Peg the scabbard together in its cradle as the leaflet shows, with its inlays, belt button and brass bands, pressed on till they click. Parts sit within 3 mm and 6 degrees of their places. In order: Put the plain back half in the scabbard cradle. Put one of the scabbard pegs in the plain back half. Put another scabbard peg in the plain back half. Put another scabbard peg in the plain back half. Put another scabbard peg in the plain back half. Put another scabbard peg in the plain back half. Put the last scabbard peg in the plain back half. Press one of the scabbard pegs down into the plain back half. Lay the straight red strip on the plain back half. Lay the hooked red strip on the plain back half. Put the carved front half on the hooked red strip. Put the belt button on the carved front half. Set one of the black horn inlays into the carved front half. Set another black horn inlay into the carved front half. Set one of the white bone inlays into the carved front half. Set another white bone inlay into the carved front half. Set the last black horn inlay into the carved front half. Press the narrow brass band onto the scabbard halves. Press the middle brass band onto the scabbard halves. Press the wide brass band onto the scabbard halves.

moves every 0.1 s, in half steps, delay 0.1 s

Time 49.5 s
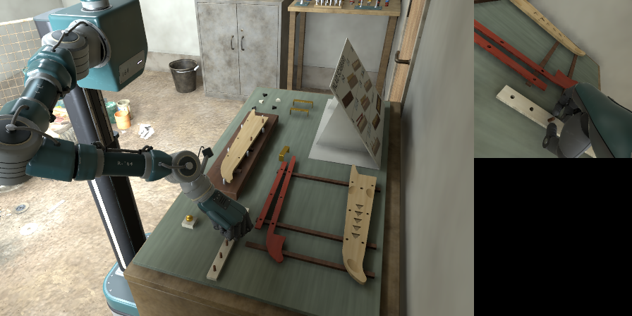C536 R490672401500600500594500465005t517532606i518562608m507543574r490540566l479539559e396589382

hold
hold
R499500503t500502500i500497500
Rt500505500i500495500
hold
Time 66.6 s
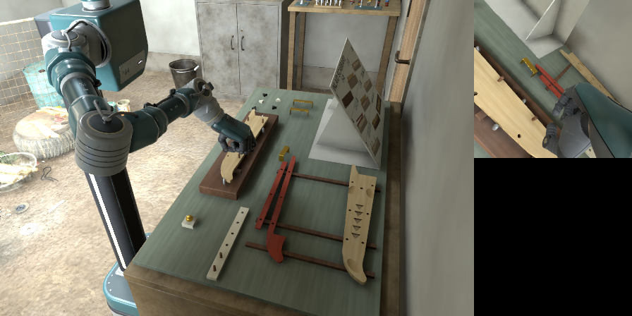C536 R494655458500600501599500487005t518533606i518562608m506543574r490540566l478539559e425593389

R481504389500510500500
R482504391500510500500
R480506392500510500500
R480508392500512500500
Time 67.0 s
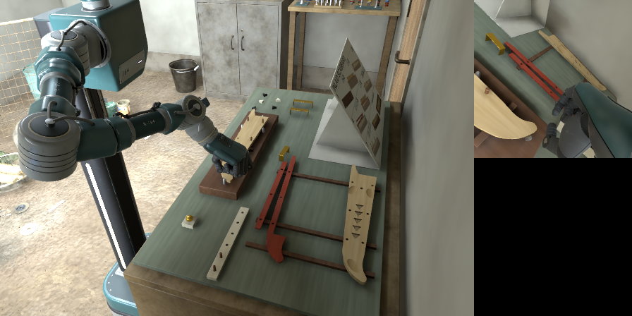C536 R491656434500600501598500480005t518533606i518562608m506543574r490540566l478539559e405588383

R481510389500512500500
R481510389498510501500
R482512391498510501500
R481516394499510498500
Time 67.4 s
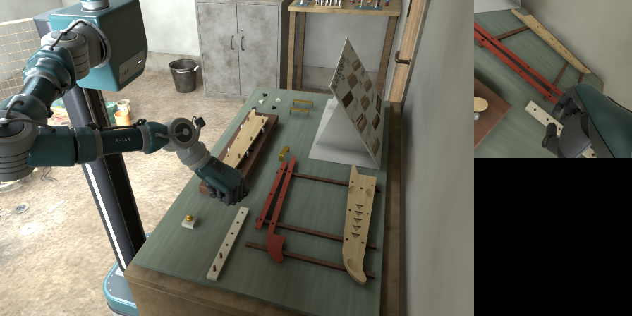C536 R487658411500600501596501473005t518533606i518562608m506543574r490540566l478539559e391585382

R481520394499510498500e458486501
R482526398500510500500
R487530421500508500500
R489534449
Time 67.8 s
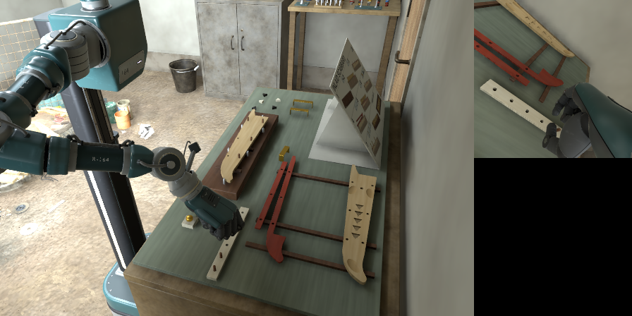C536 R484663389500600501594500466005t518533606i518562608m506543574r490540566l478539559e385584382

R493520477
hold
hold
R500498504
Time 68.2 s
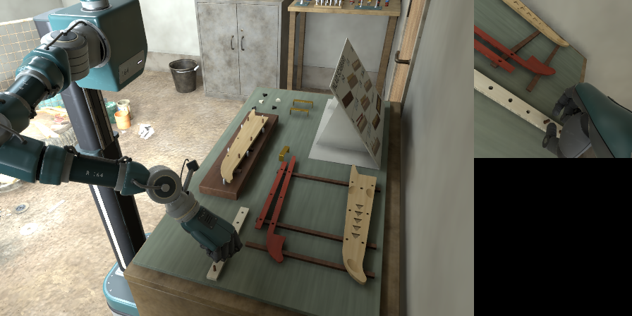C536 R483667384500600501594500465005t518533606i518562608m506543574r490540566l478539559e385584382

hold
hold
R501500504
hold
hold
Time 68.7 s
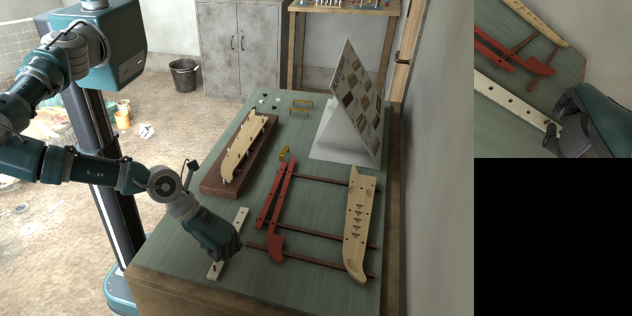C536 R483667384500600501594500465005t518533606i518562608m506543574r490540566l478539559e385584382

hold
R499512503498502501500
R496524501
R496528501
R498520501
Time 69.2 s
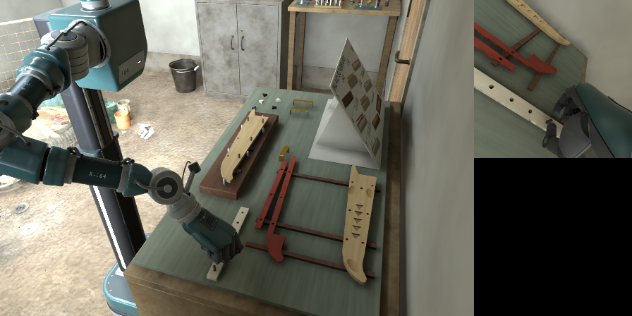C536 R483670384500600500594500465005t518533606i518562608m506543574r490540566l478539559e387586382

R499510503
hold
hold
Rt500502500i500497500
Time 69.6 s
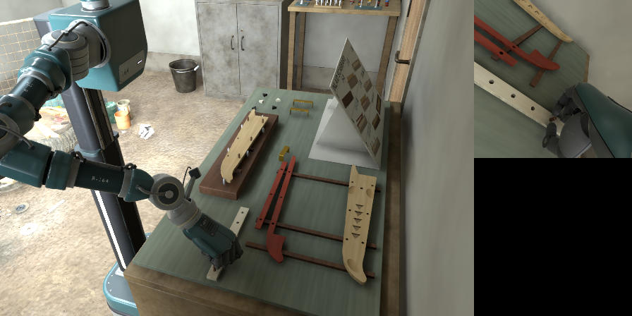C536 R483672384500600500594500465005t518533606i518562608m506543574r490540566l478539559e387586382

Rt500505500i501495500
Ri501495500
Ri501495500
Ri500495500
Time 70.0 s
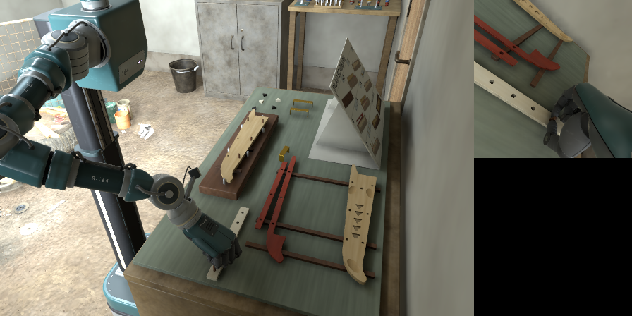C536 R483672384500600500594500465000t518537606i519557608m506543574r490540566l478539559e387586382

Ri500499500
Rt500498499i500498498m500500499
Rt501501498i501497497m500500497r500500497l501501498
hold
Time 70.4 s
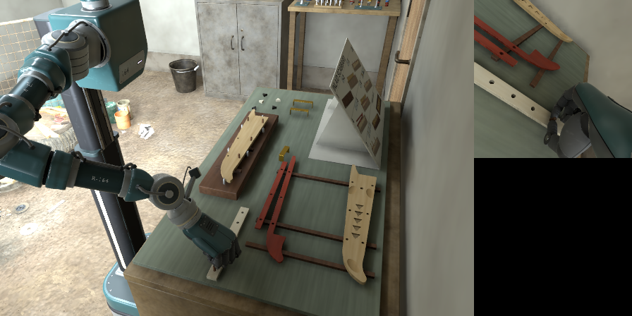C536 R483672384500600500594500465000t518536605i519555607m507543572r490540564l479540558e387586382

Rt500503499i500496499m500500497r500500497l501501497
Rm500500497r500500497
Rm500500497r500500497l500500498
Ri501496498m500500497r500500497l500500498
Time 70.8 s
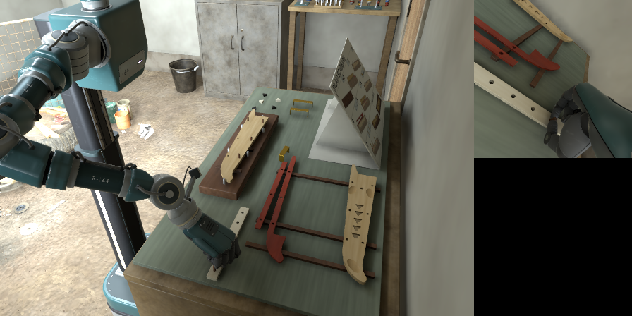C536 R483672384500600500594500465000t518537605i519555608m507543569r490540561l479540556e387586382

R497498503m500500497r500500497l500500498
R496490501m500500497r500501498l500501498
R497480503r500501498l500501498
R498472518497498499500m500501498
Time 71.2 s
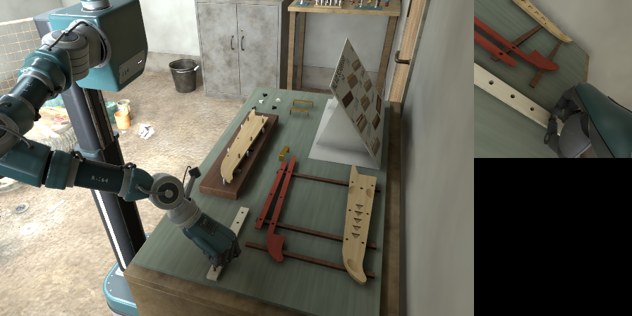C536 R483671384500600500594501465000t518537606i519554608m507543566r490541559l478541553e386585382

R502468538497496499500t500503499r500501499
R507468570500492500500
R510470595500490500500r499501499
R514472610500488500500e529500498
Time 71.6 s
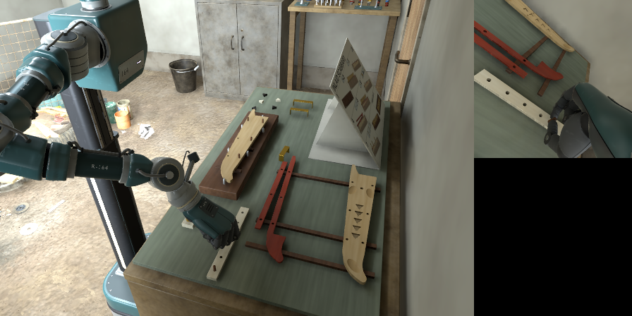C536 R484665396500600499595500469000t517537606i519554608m507544565r490542558l478541552e387585382

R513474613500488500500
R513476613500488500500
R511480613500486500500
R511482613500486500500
